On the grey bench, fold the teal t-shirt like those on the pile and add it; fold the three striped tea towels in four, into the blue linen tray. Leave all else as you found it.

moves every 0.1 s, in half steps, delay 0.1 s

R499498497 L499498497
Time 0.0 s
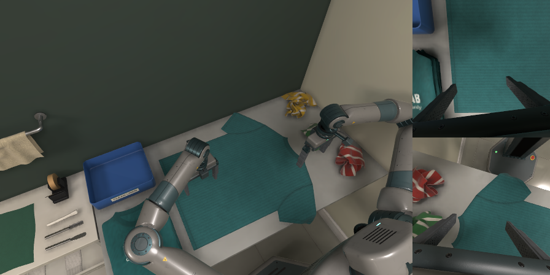C553 R603734394500600500416500446128e686679403 L483746369500600500584500554128e446691294

B500505498
B499517491
B497533483
B496547475
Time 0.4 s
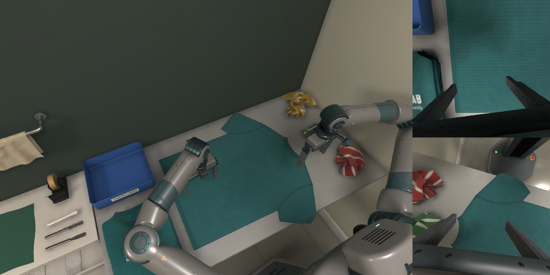C553 R603734392500600499415499448128e685679401 L483746370500600499585501552128e445691293

B496556472
B496558470
R502500501 L502500501 B496553473
B497542477
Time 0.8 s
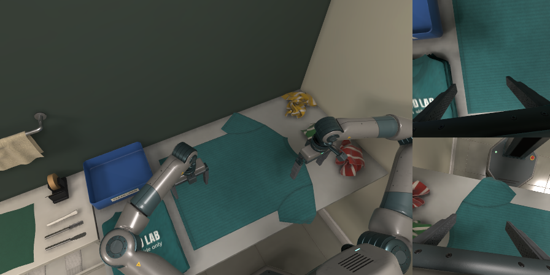C553 R593734377500600500411500454128e678679382 L472746364500600500589500546128e430691292

B498527485
B500511493
hold
hold
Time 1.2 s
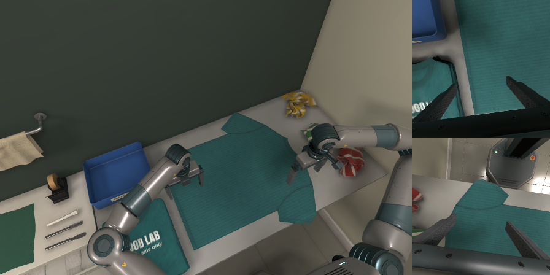C553 R589734372500600500409500458128e674679370 L468746363500600500591500542128e422691293

hold
hold
hold
hold
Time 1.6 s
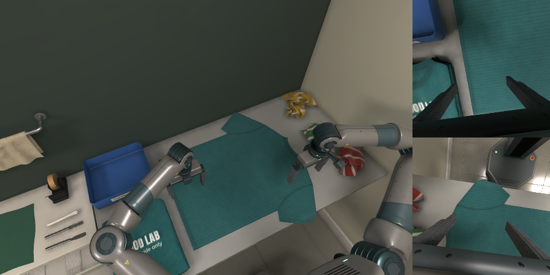C553 R590734373500600500409500458128e674679371 L469746364500600500591500542128e422691294

hold
hold
R507502494500500500495 L505500481500500500495
R511508489498500499485 L511502461500500500485
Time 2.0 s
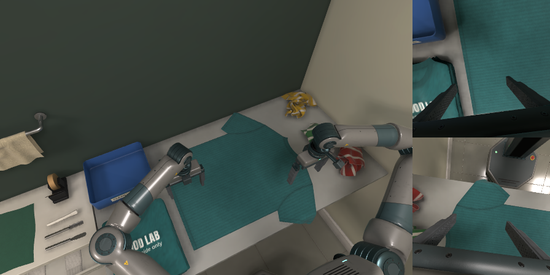C553 R590734373500600500409500458124e674679371 L469746364500600500591500542125e422691294

R519518484496500499500 L518508432
R525528480494500498488 L524514411500500500488
R530538479494500498500 L527522397
R532546478493500497487 L530528391500500500487
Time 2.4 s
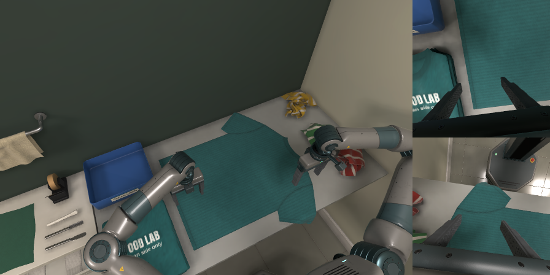C553 R593737371501600498409500458101e676681370 L471748354500600500591500542101e419692289

R530554477493500495500 L529534393e470514450
R530562477493500495485 L530540396498500499485e471516452
R528572477493500495500 L528548399e476520458
R528580477491500496484 L527558403498500499484e478530463
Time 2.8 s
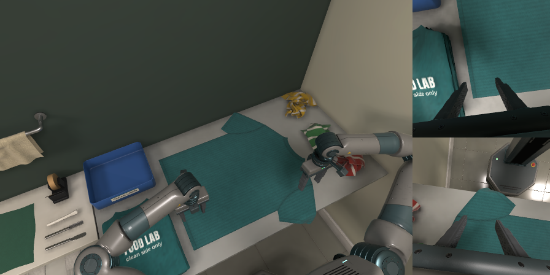C553 R598746367503600494409500458073e680686369 L476754337499600501591500542073e414694281

R528590477491500496500 L526566411e480536469
R526598478491500496500 L524574421e483544476
R521604480493500497500 L521580435e489546485
R515604482 L518582449e491548490
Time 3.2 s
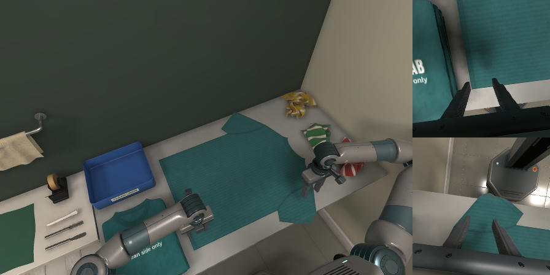C553 R603761364505599489409500458057e684694368 L480764323499600501591500542057e411699276

R510592487 L513574466
R505572491500500500497 L509560478500500500497
R504544495 L504538489500500500497
hold
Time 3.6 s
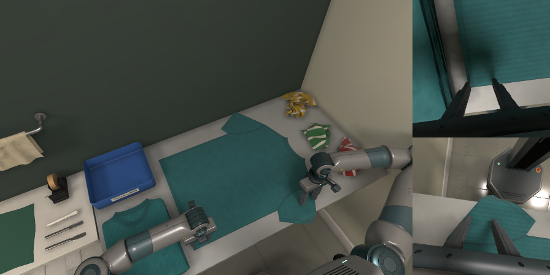C553 R604776362506599487409500458054e685701368 L482776318499600500591500542054e410706274

R501506496
hold
hold
hold
hold
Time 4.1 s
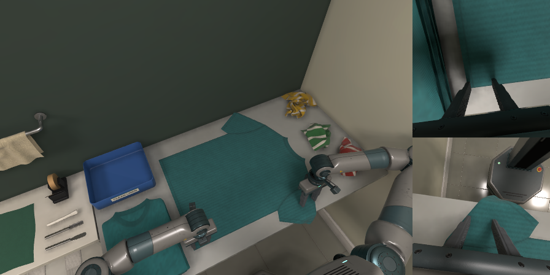C553 R605777362506599487409500458054e685702368 L482778318500600500591500542054e410708274

hold
hold
hold
R499496497 L500496496
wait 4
R501502498 L501502498
R501508496 L501508498
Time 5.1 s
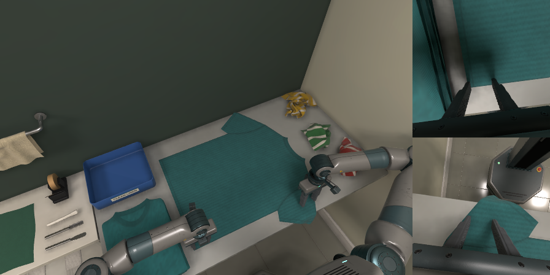C553 R604777362506599487409500458054e685702368 L482777317500600500591500542054e410707274

R501512496 L501514498
R500514496 L499516497
R500514496 L499514497
R500510496 L499510497
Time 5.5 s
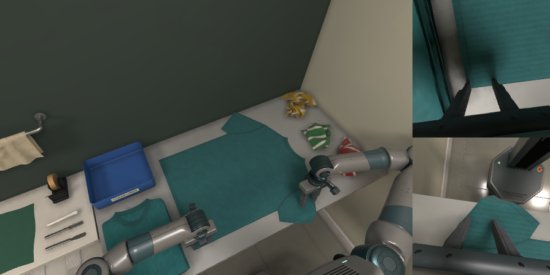C553 R605779362506599487409500458054e685703368 L482779317500600500591500542054e410709274

R501508496 L501508498
R501506496 L501506498
R501506496 L501506498
hold
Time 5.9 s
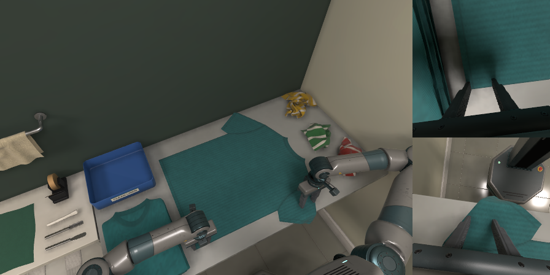C553 R604780362506599487409500458054e685703368 L482781317499600500591500542054e410710274

R501504498 L501504498
hold
hold
R501502498
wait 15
R501502496500500500490 L501504498501500498490
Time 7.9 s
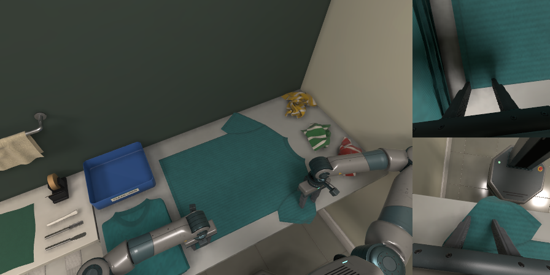C553 R604780362506599487409500458054e685703368 L482781317499600500591501542054e410710274

R501502496500500500490 L501504498501500498490
R501504498 L501502498501500498490
R501504498500500500504 L499504497498500499504
R501502498500500500495 L499504497498500499495
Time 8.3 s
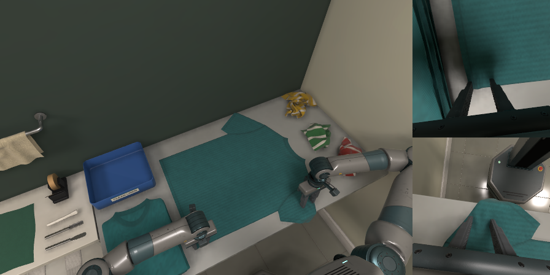C553 R604780361505599488409500458044e685703368 L482781317500600501591500542048e410710274

L499504497498500499490
R501504498 L501504498500500500500
hold
R501504498498500499492 L501504498500500500493
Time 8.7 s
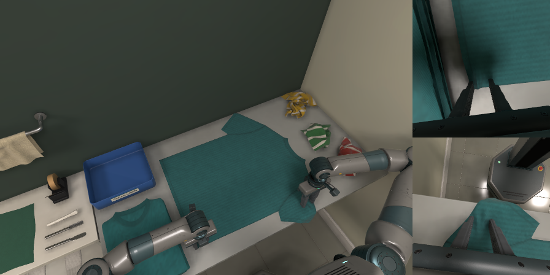C553 R604780361505599488409500458039e685703368 L482781317500600500591500542039e410710274

hold
hold
hold
R501502498500500500493 L499504497500500500493
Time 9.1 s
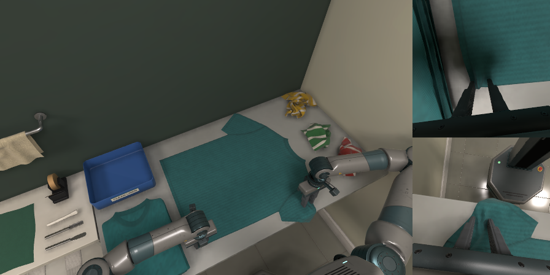C553 R604780361505599487409500458031e685703368 L482781317499600500591500542032e410710274

hold
hold
R501504498
R501504498501500498492 L501502498501500498492
L501504498
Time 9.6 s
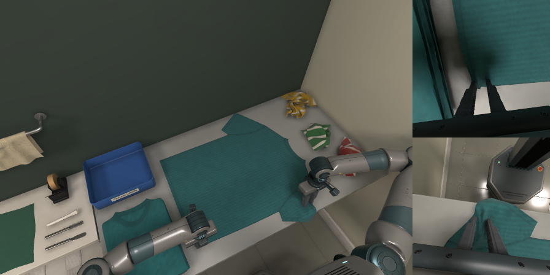C553 R604780361505599487409499458025e685704368 L482781317499600500591500542025e410710274

R503504497501500498493 L501504498500500500493
hold
R503502497500500500494 L499504497498500499494
R503502499498500499494 L499504497498500499494
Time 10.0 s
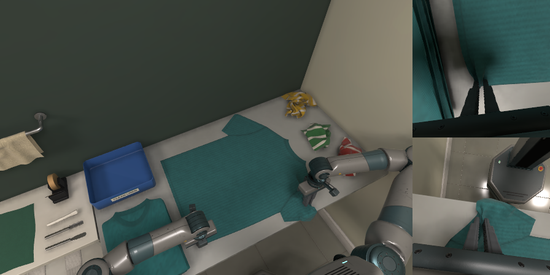C553 R604780361506599488409500458011e685703368 L482781317500600501591500542011e410710274

R503504499
hold
hold
R503504499501500498490
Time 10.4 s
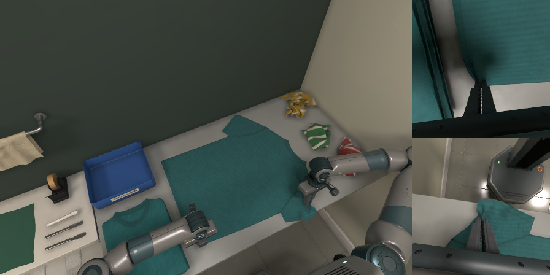C553 R604780361505599487409499458004e685704368 L482781317500600500591500542004e410710274

hold
hold
hold
hold
hold
R503502499
hold
R503504499
hold
L500502496
hold
L499504497
hold
hold
R503502499
hold
R503504499
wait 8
R503502499
hold
R503504499
hold
hold
hold
hold
hold
hold
hold
R503502499
hold
R503504499
hold
hold
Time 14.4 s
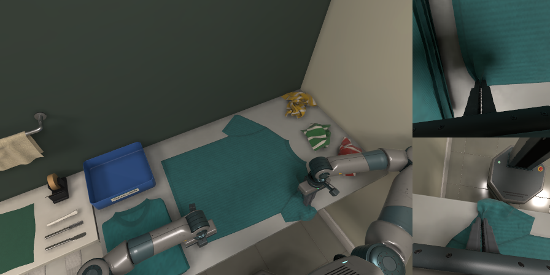C553 R604780361506599488409500458004e685704368 L483781317500600500591500542004e410710274

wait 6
R503502499
hold
hold
R500492500498500499500 L501496498
R496480500 L501486503496500499500
R492464505496500499500 L503472508494500498500
R486448508495500496500 L501460513493500497500
R482440512491500495500 L502456516489498496500
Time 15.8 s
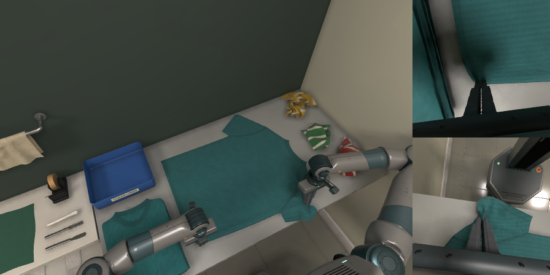C553 R603777362506599486409499458004e684703369 L483778318501600498591500542004e410709275

R481438516490500494500 L499456519485498494500
R481442522488500493500 L498458523480500490500
R479444526488500493500e458470524 L495458524478500489500
R479448531488500493500e461470523 L494462528478500489500
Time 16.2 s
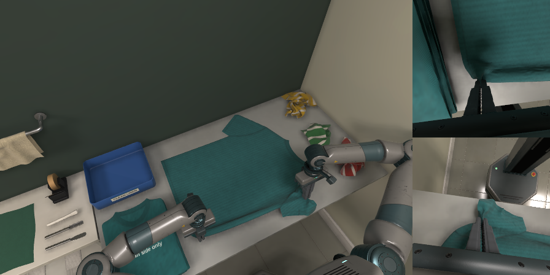C553 R600768365509598480409500458004e680699372 L483771322505599490591500542004e411705278

R477450536487500495500 L492466527478500489500
R478456539485500494500 L489472528478500489500
R475460542485500494500 L488474530478500491500
R474464546486500492500 L488478532480500492500
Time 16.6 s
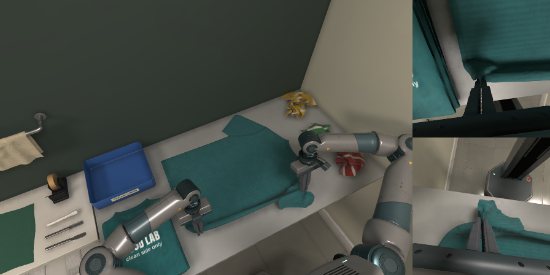C553 R597760371512595473409500458004e673694375 L481766327511597477591500542004e413704282

R473468547488500493500 L485480533480500492500
R474472550488500493500 L485484533480500490500
R474474550488500493500 L483484532480500490500
R475480553488500493500e439490525 L483488532480500490500e523500539
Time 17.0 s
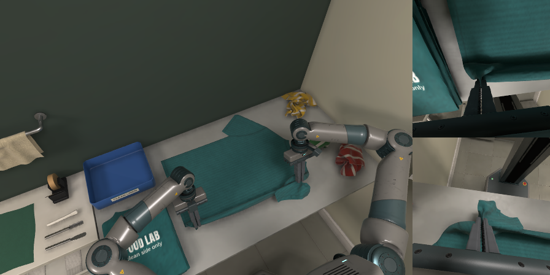C553 R593755379516592465409500458004e665693379 L479763332516593466591500542004e416704287

R473486554488500493500e436492527 L482490534480500492500e528488539
R474496554490500494500e433486523 L484496535480500492500e527478541
R474502554490498494500e431484522 L484498535481500493500e533474543
R474510554489498496500e429490522 L484502535484500492500e533476543
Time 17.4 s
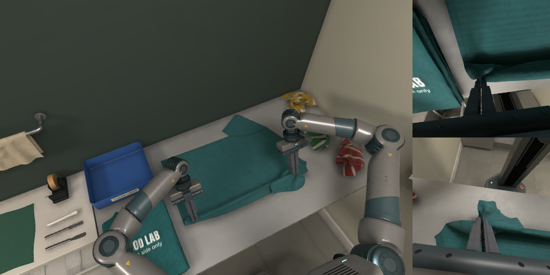C553 R588753388519589458409500458004e655691383 L476762338521587455591500542004e420703293

R474514554491500496500e429500522 L482504534484500492500e535478544
R475520553491500496500e426502520 L483510532484500492500e537482549
R475522553491500495500e422500519 L483512532483500493500e539494548
R476526551491500495500e417506519 L484514530483500493500e541504550
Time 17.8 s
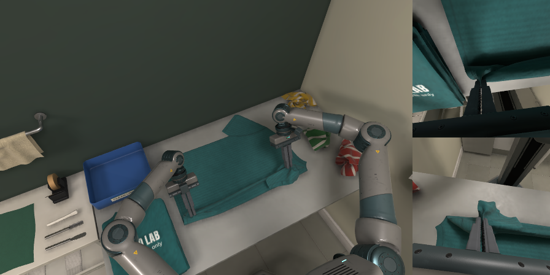C553 R584756397522585452409500458004e645690386 L474763344525581447591500542004e425699300

R477526549491500495500e417518519 L484514530483500493500e544506552
R477530547490500494500e417532519 L485518528483500493500e549514551
R478534545490500494500e414538518 L487520529485500494500e551516552
R479538543490500494500 L487524527486500492500e551522552
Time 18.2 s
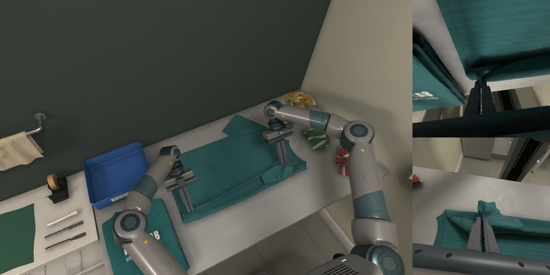C553 R580761406524581447409500458004e633692389 L471766349528574439591500543004e431699307

R480542540490498494500 L487528527488500493500e551528550
R482544536490498494500 L486532525488500493500e553538551
R485546533489498496500e404548503 L489534523489500496500e553544551
R487542527491500496500e409540501 L491532518489500496500e557536546
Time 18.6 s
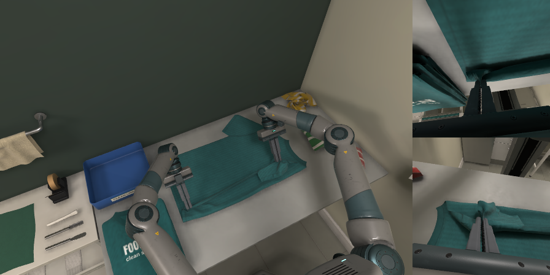C553 R577768412527577442409500458004e620699391 L469770354531568434590500543004e439703314

R490534520494500498500e423526498 L493526512e550522543
R494520510 L495516507496500499500e539510532
hold
hold
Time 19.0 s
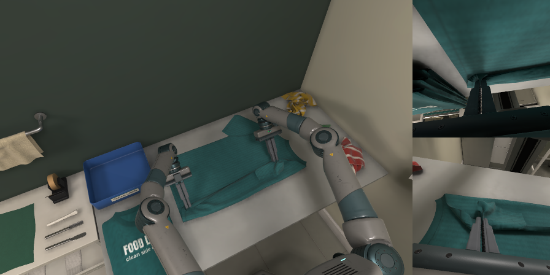C553 R575773416528574439409500458004e609703391 L468775356533564431590500543004e445706320

hold
hold
hold
hold
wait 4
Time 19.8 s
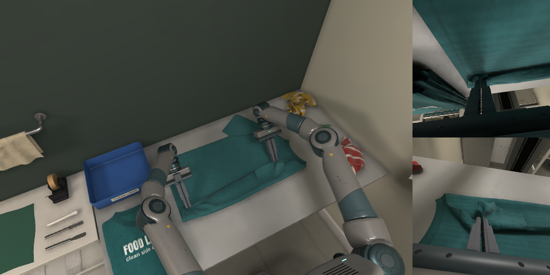C553 R575773416528574439409500458004e608703391 L468775356533564431590500543004e446706321

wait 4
R501498498501498498515 L501498498499502502516
R500498500501498498535 L500498500500502500536
R497496501 L499498504e523506518
R497496503500500500510 L496496505500500500513e525502518
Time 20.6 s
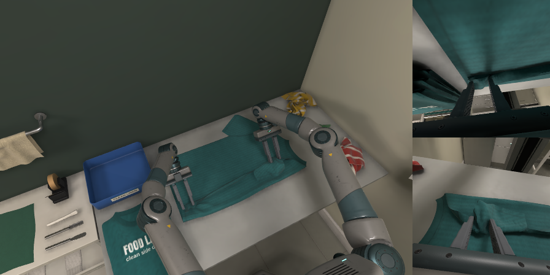C553 R575773416529574439410500457039e607703391 L467775357532564431591500542040e447706321

R497494503e471504497 L496494505e529498520
R499492504e474500496 L496490505e528496515
R497482507506500502500 L497484507506500502500e516484508
R492472514513500505500 L495474513513500505500e506466500
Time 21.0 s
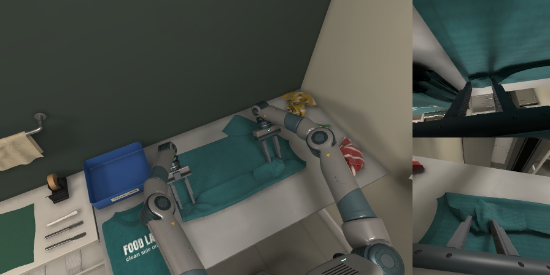C553 R575773418529574439409500458049e605702391 L467774358532564430591500542050e449704323

R484456530522500511500 L487458529522500511500
R477446549527500513500 L477446547529500513500
R470448559531500514500 L470448559533500515500
R469460563533500515500 L468458565535500516500
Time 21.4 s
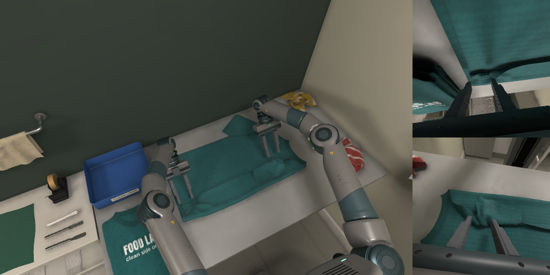C553 R572766423525582448409500457049e606696390 L464768364528573438591500542050e449697322

R469474563531500514500 L468470565535502516500
R472480562531500514500 L469478563537500516500
R472484560529500513500 L470480561537500516500e495478492
R473488558529500514500 L469484559537500516500
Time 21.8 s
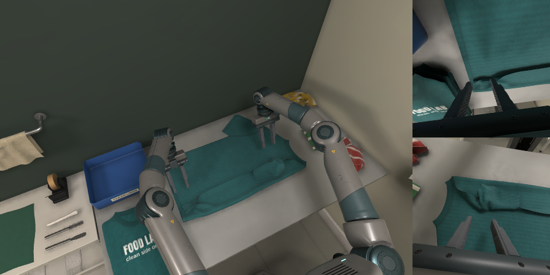C553 R567762434518591463409500458049e605691390 L459763374521586454591500542050e450690321

R473488558529500514500 L467486558537500516500
R473490558529500513500 L467488556537500516500
R474490556529500513500 L468488554537500516500
R477492553529500513500 L469488552537500516500
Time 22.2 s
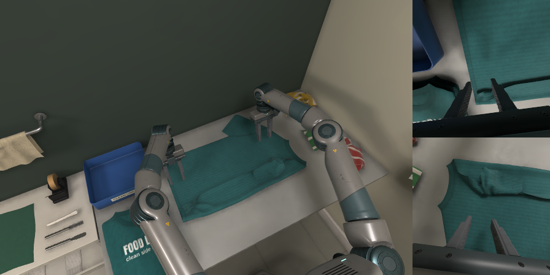C553 R563761444511597477409500458049e605689389 L454761384513595472591500542050e448685318

R478494551529500513500e507486498 L470492550537500516500e476492478
R481496548527500513500 L468492548537500516500e473492476
R482496540523500511500 L474494539531500514500e476498480
R486496531520500510500 L479496531525500512500
